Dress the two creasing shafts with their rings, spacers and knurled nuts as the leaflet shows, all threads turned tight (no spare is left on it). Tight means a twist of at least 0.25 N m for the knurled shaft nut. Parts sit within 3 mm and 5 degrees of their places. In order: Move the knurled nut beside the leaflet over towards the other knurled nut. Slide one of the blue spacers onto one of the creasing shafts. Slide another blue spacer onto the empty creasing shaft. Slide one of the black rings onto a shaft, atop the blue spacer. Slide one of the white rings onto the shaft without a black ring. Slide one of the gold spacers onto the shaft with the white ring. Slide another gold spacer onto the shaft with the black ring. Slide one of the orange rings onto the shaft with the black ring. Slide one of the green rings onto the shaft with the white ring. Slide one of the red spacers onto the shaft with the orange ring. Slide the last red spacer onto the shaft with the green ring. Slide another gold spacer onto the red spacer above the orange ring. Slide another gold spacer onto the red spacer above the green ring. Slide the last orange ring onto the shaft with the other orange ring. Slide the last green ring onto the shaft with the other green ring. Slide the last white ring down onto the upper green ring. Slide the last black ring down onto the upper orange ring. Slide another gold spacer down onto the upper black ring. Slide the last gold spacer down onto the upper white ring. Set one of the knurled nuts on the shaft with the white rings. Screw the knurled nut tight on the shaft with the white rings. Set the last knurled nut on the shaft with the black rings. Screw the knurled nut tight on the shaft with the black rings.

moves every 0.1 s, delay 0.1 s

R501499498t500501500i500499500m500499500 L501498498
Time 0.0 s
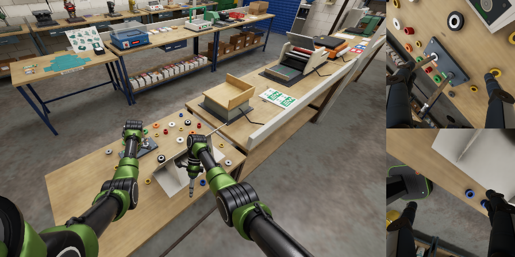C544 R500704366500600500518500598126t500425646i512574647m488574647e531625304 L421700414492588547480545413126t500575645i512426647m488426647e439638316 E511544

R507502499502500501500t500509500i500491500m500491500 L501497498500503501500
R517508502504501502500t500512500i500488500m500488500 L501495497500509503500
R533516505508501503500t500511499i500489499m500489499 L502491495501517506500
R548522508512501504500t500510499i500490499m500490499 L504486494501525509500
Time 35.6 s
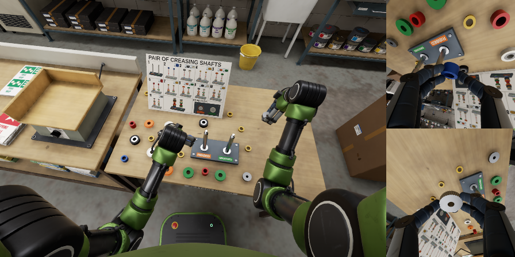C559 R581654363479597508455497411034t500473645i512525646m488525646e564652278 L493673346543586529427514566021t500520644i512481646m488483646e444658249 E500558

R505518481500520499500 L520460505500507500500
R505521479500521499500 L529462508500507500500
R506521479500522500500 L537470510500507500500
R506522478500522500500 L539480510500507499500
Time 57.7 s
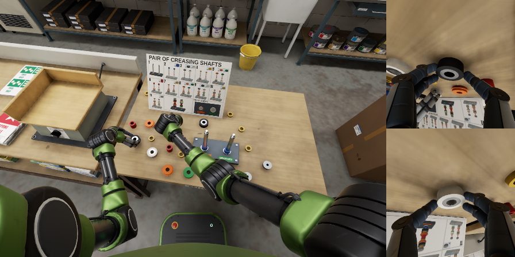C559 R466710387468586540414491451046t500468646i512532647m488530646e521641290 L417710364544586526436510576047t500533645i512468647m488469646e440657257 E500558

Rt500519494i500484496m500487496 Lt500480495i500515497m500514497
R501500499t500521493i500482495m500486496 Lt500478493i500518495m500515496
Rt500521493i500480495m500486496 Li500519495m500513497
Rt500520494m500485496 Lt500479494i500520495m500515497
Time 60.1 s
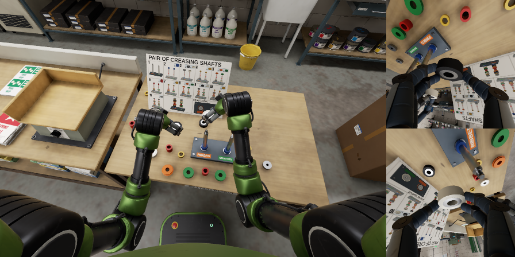C559 R520657366453586520447491415041t500471644i512532646m488526646e549655270 L481661355543586526436509576041t500529645i512469647m488473646e446658256 E500558

R550495460500488500500 L562484490
R547497461500489500500 L561488490
R543499463500490500500 L557492490
R534499471500492500500 L545496492
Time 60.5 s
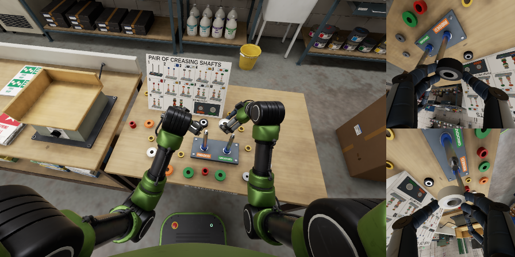C559 R537655353451586514460491409041t500471644i512532646m488526646e554657261 L502656352543586526436509576041t500529645i512469647m488473646e452656263 E500558

R524500479499494500500 L531498494
R512499489 L516498497
hold
R500499498
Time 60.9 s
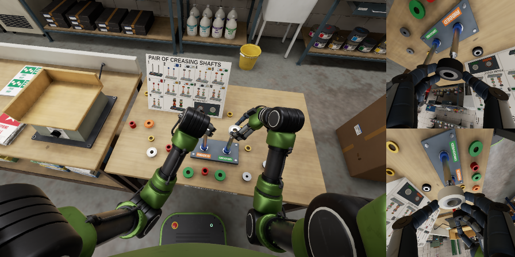C559 R545655346450586510466491407041t500471644i512532646m488526646e555658256 L513656351543586526436509576041t500529645i512469647m488473646e457655266 E500558

hold
hold
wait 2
R498499499t500519495i500479495
R497499499 L498500499
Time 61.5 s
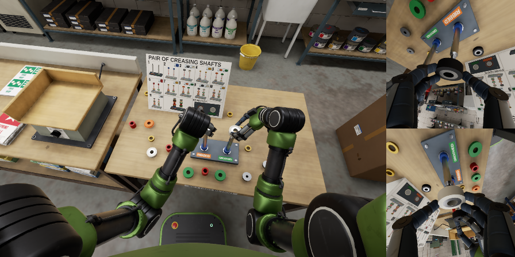C559 R545655346450586510466490407041t500471644i512532646m488526646e555658256 L513656351544586526436509576041t500529645i512469647m488473646e457655266 E500558

hold
hold
L499499498
hold
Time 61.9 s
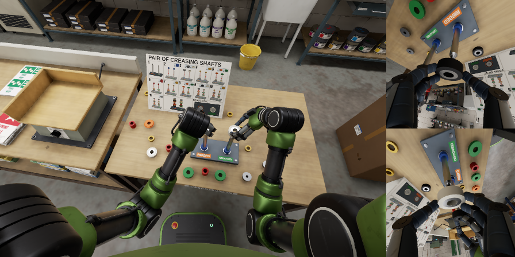C559 R544655346450586510466490407041t500471644i512531646m488526646e555658256 L513656350544586526436509576041t500529645i512469647m488473646e457655266 E500558

hold
R500505499t500518495i500481495 L498504499500500498500
R500510499 L497510500500500496500
R500515499 L496515500500500496500
R500517499 L496518500500500496500
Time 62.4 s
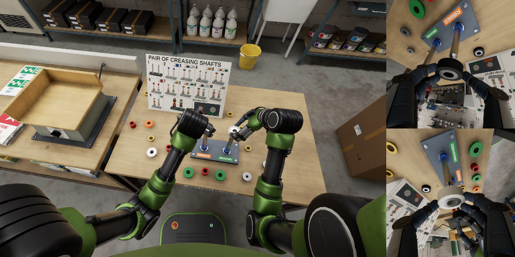C559 R544658346450586509466490407041t500470644i512531646m488526646e555658255 L512658351546585526436511576041t500529645i512469647m488473646e456656265 E500558

R500518499500500500500 L497517499
R500518498 L498518499
R499522498 L499522499
R499528499 L500529499
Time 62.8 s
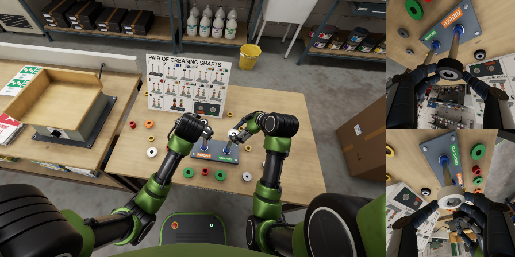C559 R545664346450586509466490407041t500471644i512531646m488526646e554658252 L512664351548584526437513576041t500529645i512469647m488473646e453657261 E500558

R500540499 L499540499
R500548499500500500500 L499548499
R500555499 L499555499
R500556499 L499556499501500500500
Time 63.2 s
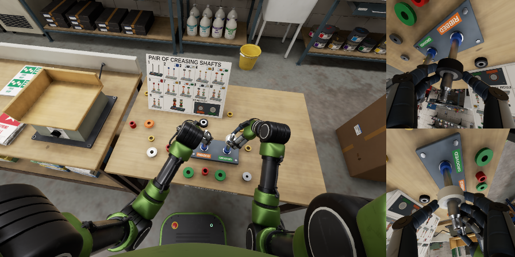C559 R545678347449586509466490407041t500470644i512531646m488526646e553658246 L512678351548584526437513576040t500529644i512469647m488473646e450657257 E500558

R500549499 L499549499
R500539499 L499539499
R500526499 L499527499
R500517499t500514497i500485497m500489497 L499517499t500488497i500514497m500510497
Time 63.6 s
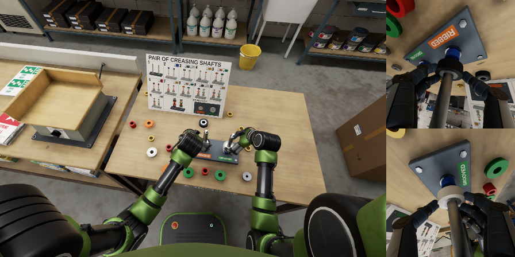C559 R544695347449586509466489407041t500471644i512531646m488526646e553658241 L512695351548584526437513576040t500529644i512469647m488473646e447658253 E500558

R500508499t500505499i500495499m500496499 L500508499t500496499i500505499m500503499
Rt500499500i500501500m500501500 Lt500501500i500499500m500499500
Rt500498500i500502500m500502500 Lt500502500i500498500m500498500
Rt500497500i500503500m500504500 Lt500503500i500497500m500496500
Rt500496500i500504500m500505500 Lt500504500i500496500m500495500
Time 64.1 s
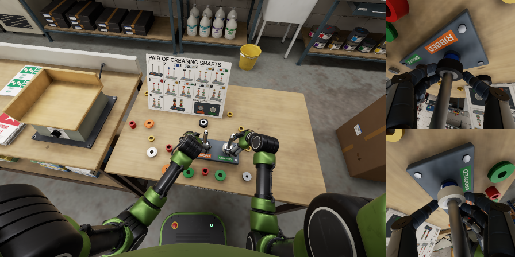C559 R545698347450586509466490407044t500469645i512533646m488527646e553658240 L512698351548584526437512576044t500530645i512467647m488472646e447658253 E500558

R499500499t500491500i500508500m500513500 Lt500509501i500492500m500488500
Ri500505500m500511500 Lt500508501i500494500m500490500
Rt500495501 Li500497500
Lt500503500
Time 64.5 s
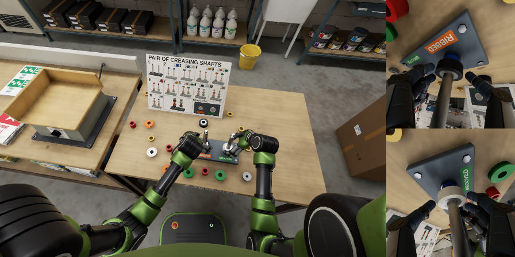C559 R545698347450586509466490407060t500461645i512539646m488537646e553658240 L512698351548584526437512576059t500538645i512461647m488462646e447658253 E500558

Lm500499500
Rm500500501
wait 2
R505494497 L495495495
R512488495t500504500i500496500m500496500 L489489491t500496500i500504500m500504500
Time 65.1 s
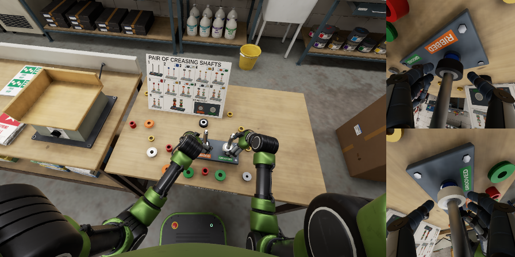C559 R545698347450586509466490407063t500459646i512540646m488540647e553658240 L512698351548584526437512576064t500541645i512460647m488460646e447658253 E500558

R526479494t500505500i500495500m500495500 L477480484t500495500i500505500m500505500
R538475498500499500500t500505500i500495500m500495500 L465475481t500495500i500505500
R546478513500498499500t500505500i500495500m500495500 L451478487499499501500t500495500i500505500m500505500
R543485530499496498500i500498500m500498500 L441486496499498503500t500499500i500501500m500500501
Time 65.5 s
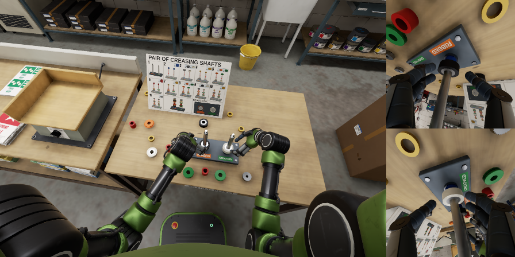C559 R554691346449586509466490406054t500464646i512535647m488535647e552658242 L504692346548584526437512576054t500536645i512465647m488464646e443658248 E500558

R522490546499495497500t500510498i500493499m500492499 L435493505499498504500t500494499i500505499m500505500
R497491555499494497500t500503500i500498500m500497500 L433497510499498504500t500498500i500502500m500503500
R471490554499494496500t500499500m500499500 L433497511500497504500t500494499i500505499m500505499
R457489549499495497500 L433497510500497504500t500501500i500501500m500501500
